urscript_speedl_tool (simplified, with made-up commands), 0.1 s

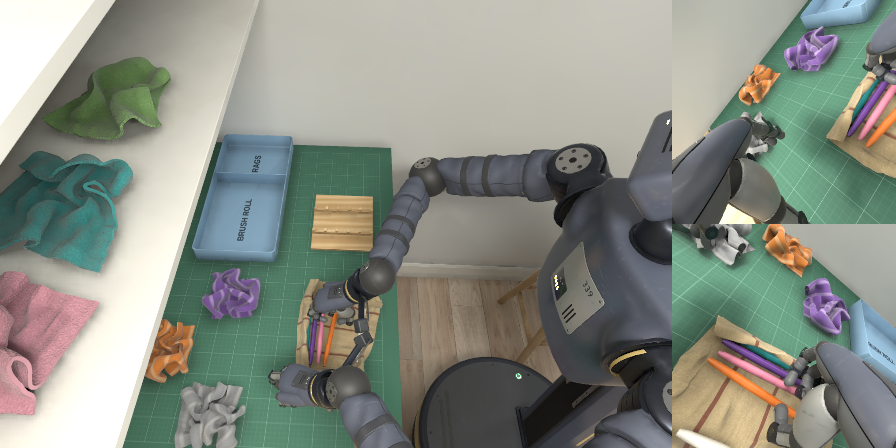R -6 1022 528, 7 100 -1, -98 7 18, 12, tips 17 28 106, 18 65 108, 7 44 74, -10 41 66, -21 39 59. L -64 965 341, 0 100 0, 89 0 -46, 96, tips 15 12 123, 24 -106 124, 7 -106 125, -10 -40 66, -21 -39 60. Base. Camera 1840, 0 78 63, 100 0 0

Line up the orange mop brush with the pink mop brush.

right: speedl(in_tool([-0.008, -0.005, 0.071, 0.44, -0.07, 0.01]), a=5)
right: rq_move(224)
right: set_thumb([0.000, 0.000, 0.000])
right: set_index([0.000, 0.000, 0.000])
right: set_middle([0.000, 0.000, 0.000])
right: set_ring([0.000, 0.000, 0.000])
right: set_little([0.000, 0.000, 0.000])
left: speedl(in_tool([0.000, 0.000, 0.000, 0.00, 0.00, 0.00]), a=5)
left: rq_move(0)
left: set_thumb([0.000, 0.000, 0.000])
left: set_index([0.000, 0.000, 0.000])
left: set_middle([0.000, 0.000, 0.000])
left: set_ring([0.000, 0.000, 0.000])
left: set_little([0.000, 0.000, 0.000])
set_base([0.000, 0.000, 0.00])
